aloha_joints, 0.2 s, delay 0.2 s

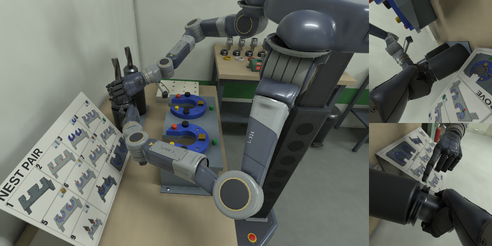R joints 40 70 -110 95 -24 -30 31, 615 -50 197, 91 -11 -40, 18 98 13, 33, tips 18 18 123, 24 75 126, 5 57 121, -13 63 118, -27 73 110. L joints 58 51 -97 82 -37 32 -1, 578 71 173, 89 -41 -18, 42 91 0, 0, tips 32 -78 94, 29 -110 121, 5 -41 64, -10 -38 59, -22 -37 55. Torso joints 617. Base. Camera 308 662 656, 2 -77 -64, -100 -5 3
[1.012, 0.888, -1.690, 1.427, -0.637, 0.555, -0.019, 0.00, 0.032, -0.078, 0.094, 0.029, -0.110, 0.121, 0.005, -0.041, 0.064, -0.010, -0.038, 0.059, -0.022, -0.037, 0.055, 0.689, 1.225, -1.916, 1.651, -0.416, -0.522, 0.539, 0.34, 0.018, 0.018, 0.123, 0.024, 0.075, 0.126, 0.005, 0.057, 0.121, -0.013, 0.063, 0.118, -0.027, 0.073, 0.110, 0.617, 0.000, 0.000, 0.000]

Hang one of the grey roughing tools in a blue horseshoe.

[0.987, 0.883, -1.682, 1.419, -0.638, 0.541, -0.021, 0.00, 0.032, -0.078, 0.094, 0.029, -0.110, 0.121, 0.005, -0.040, 0.064, -0.010, -0.038, 0.059, -0.022, -0.037, 0.055, 0.714, 1.239, -1.891, 1.668, -0.377, -0.487, 0.566, 0.18, 0.018, 0.051, 0.114, 0.022, 0.062, 0.125, 0.005, 0.046, 0.115, -0.013, 0.059, 0.118, -0.026, 0.072, 0.110, 0.618, 0.000, 0.000, 0.000]
